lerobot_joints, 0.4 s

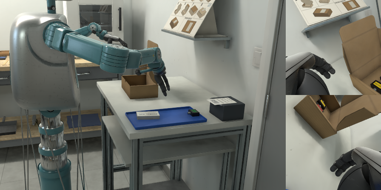R joints 76 63 -82 108 69 -44 -18, 519 -256 1017, 32 -18 -93, 48 87 -1, 63, tips 15 7 125, 21 85 126, 4 85 126. L joints 9 65 6 120 86 -55 13, 446 291 1113, 11 -47 -88, -93 27 -26, 80, tips 15 1 124, 21 -94 125, 4 -94 126. Torso joints 383. Base. Camera -84 -1526 1442, 34 89 -30, 93 -35 1
{"right_j1.pos": 76.2, "right_j2.pos": 62.6, "right_j3.pos": -82.3, "right_j4.pos": 107.9, "right_j5.pos": 69.5, "right_j6.pos": -43.8, "right_j7.pos": -18.4, "right_grip.pos": 66, "right_thumb_x.pos": 14.9, "right_thumb_y.pos": 7.4, "right_thumb_z.pos": 124.6, "right_index_x.pos": 21.3, "right_index_y.pos": 85.3, "right_index_z.pos": 125.6, "right_middle_x.pos": 4.0, "right_middle_y.pos": 85.5, "right_middle_z.pos": 125.5, "left_j1.pos": 8.6, "left_j2.pos": 65.1, "left_j3.pos": 5.6, "left_j4.pos": 119.8, "left_j5.pos": 86.1, "left_j6.pos": -54.8, "left_j7.pos": 13.4, "left_grip.pos": 83, "left_thumb_x.pos": 15.2, "left_thumb_y.pos": 1.0, "left_thumb_z.pos": 124.3, "left_index_x.pos": 21.2, "left_index_y.pos": -94.1, "left_index_z.pos": 125.4, "left_middle_x.pos": 4.1, "left_middle_y.pos": -94.2, "left_middle_z.pos": 125.7, "t1.pos": 382.6, "forward.pos": 0.0, "left.pos": 0.0, "turn_left.pos": 0.0}

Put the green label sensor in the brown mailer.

{"right_j1.pos": 74.5, "right_j2.pos": 56.7, "right_j3.pos": -76.3, "right_j4.pos": 75.3, "right_j5.pos": 107.8, "right_j6.pos": -50.6, "right_j7.pos": -77.3, "right_grip.pos": 66, "right_thumb_x.pos": 14.8, "right_thumb_y.pos": 7.7, "right_thumb_z.pos": 124.6, "right_index_x.pos": 21.3, "right_index_y.pos": 85.5, "right_index_z.pos": 125.6, "right_middle_x.pos": 4.0, "right_middle_y.pos": 85.6, "right_middle_z.pos": 125.6, "left_j1.pos": 8.6, "left_j2.pos": 65.1, "left_j3.pos": 5.6, "left_j4.pos": 119.8, "left_j5.pos": 86.1, "left_j6.pos": -54.8, "left_j7.pos": 13.4, "left_grip.pos": 84, "left_thumb_x.pos": 15.0, "left_thumb_y.pos": 1.0, "left_thumb_z.pos": 124.3, "left_index_x.pos": 21.2, "left_index_y.pos": -94.6, "left_index_z.pos": 125.7, "left_middle_x.pos": 4.1, "left_middle_y.pos": -94.0, "left_middle_z.pos": 125.7, "t1.pos": 382.6, "forward.pos": -0.1, "left.pos": 0.2, "turn_left.pos": 0.0}
